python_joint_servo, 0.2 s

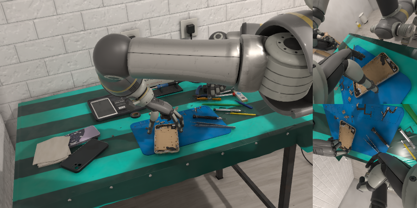R joints 106 2 -82 62 124 -86 90, 579 181 143, -83 56 0, 0 0 -100, 18, tips 14 18 91, 14 61 91, 5 36 62, -8 33 56, -18 33 50. L joints -38 117 39 90 143 -63 -111, 583 335 43, -3 0 -100, 31 95 -1, 81, tips 13 11 103, 20 -89 104, 6 -90 105, -8 -35 49, -18 -34 44. Torso joints 115. Camera -275 594 636, 84 -24 -48, -32 -94 -10
right.servo_j([1.856, 0.032, -1.428, 1.075, 2.157, -1.507, 1.565])
right.gripper.move(0.018)
right.move_thumb(0.014, 0.018, 0.091)
right.move_index(0.014, 0.061, 0.091)
right.move_middle(0.005, 0.036, 0.062)
right.move_ring(-0.008, 0.033, 0.056)
right.move_little(-0.018, 0.033, 0.050)
left.servo_j([-0.658, 2.037, 0.672, 1.578, 2.490, -1.093, -1.932])
left.gripper.move(0.081)
left.move_thumb(0.013, 0.011, 0.103)
left.move_index(0.020, -0.089, 0.104)
left.move_middle(0.006, -0.090, 0.105)
left.move_ring(-0.008, -0.035, 0.049)
left.move_little(-0.018, -0.034, 0.044)
torso.move(0.115)

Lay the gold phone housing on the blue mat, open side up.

right.move_thumb(0.014, 0.017, 0.091)
right.move_middle(0.005, 0.036, 0.063)
right.move_ring(-0.008, 0.034, 0.055)
right.move_little(-0.018, 0.033, 0.049)
left.servo_j([-0.565, 1.985, 0.659, 1.617, 2.456, -1.157, -1.886])
left.move_middle(0.005, -0.090, 0.105)
left.move_ring(-0.008, -0.034, 0.053)
left.move_little(-0.018, -0.033, 0.047)
